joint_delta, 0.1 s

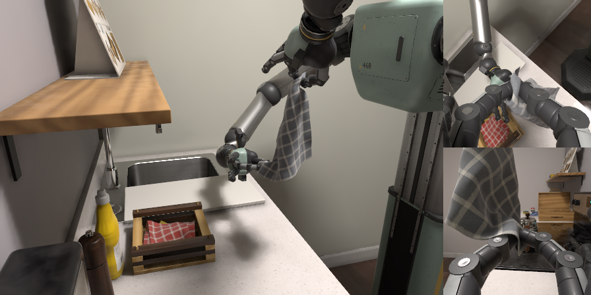R joints 43 36 -78 82 -6 58 134, 492 36 1140, -10 97 23, 99 9 6, 0, tips 0 -7 146, 23 78 145, 0 9 148, -23 78 145. L joints 113 61 -95 113 -58 53 110, 436 125 1373, -25 -72 -65, -63 63 -46, 0, tips 0 9 146, 23 -77 146, 0 -7 149, -23 -77 145. Torso joints 939. Base. Camera 774 753 1465, -23 -91 -33, -97 25 -1

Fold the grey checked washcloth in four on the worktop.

R533549485552473456494500t500530479i500500500m500456468r500500500 L481529493500501503491500t500484492i500500500m500526486r500500500 B500500500
